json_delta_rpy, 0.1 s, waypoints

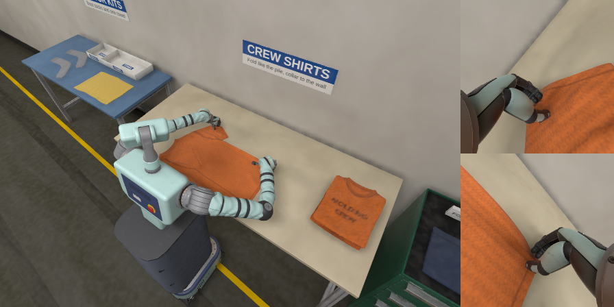R 592 -300 13, 0 0 -100, 100 -1 0, 16, tips 13 25 104, 18 54 105, 3 53 105. L 701 197 14, 0 0 -100, -100 1 0, 25, tips 12 -20 105, 17 -58 105, 4 -57 105. Base. Camera -291 -684 1317, 50 39 -77, 58 -81 -3

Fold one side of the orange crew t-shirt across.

{"right": {"position": {"x": -0.8, "y": -0.3, "z": -2.9}, "grip": 0.15, "thumb": {"thumb_x": -0.1, "thumb_y": 2.1, "thumb_z": 0.0}, "index": {"index_x": 0.0, "index_y": -2.8, "index_z": 0.0}, "middle": {"middle_x": 0.0, "middle_y": -3.5, "middle_z": 0.0}}, "left": {"position": {"x": -2.3, "y": 0.5, "z": -3.8}, "rotation": {"roll": 0.0, "pitch": 0.3, "yaw": 0.0}, "grip": 0.24, "thumb": {"thumb_x": 0.1, "thumb_y": -3.3, "thumb_z": 0.0}, "index": {"index_x": 0.0, "index_y": 3.6, "index_z": 0.0}, "middle": {"middle_x": 0.0, "middle_y": 3.4, "middle_z": 0.0}}, "base": {"forward": 0.1, "left": 0.5, "turn_left": 0.0}}
